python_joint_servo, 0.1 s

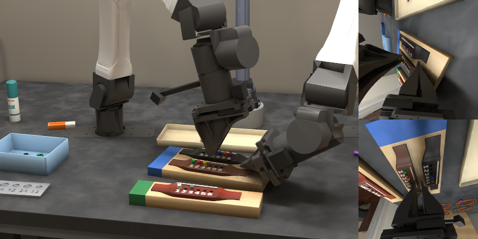R joints 44 6 114 45 84 -24, 284 -79 51, 11 26 -96, -93 36 -1, 13. L joints 31 30 109 25 35 20, 293 -15 26, -29 -78 -55, 19 52 -83, 0. Camera 1317 -111 477, -94 -2 -34, -2 100 -1
right.servo_j([0.774, 0.104, 1.986, 0.788, 1.458, -0.419])
right.gripper.move(0.013)
left.servo_j([0.547, 0.518, 1.899, 0.445, 0.612, 0.341])
left.gripper.move(0.000)

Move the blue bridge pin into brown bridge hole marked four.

right.servo_j([0.843, 0.082, 2.023, 0.773, 1.469, -0.364])
